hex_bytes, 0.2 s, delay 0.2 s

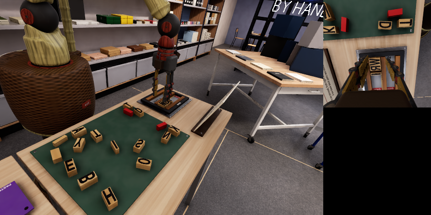R 35 336 647, 1 100 0, -80 1 60, 51. Base. Camera 411, 6 53 84, 99 -12 0

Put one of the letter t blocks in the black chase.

A8582D7F280A8008579CC800800800
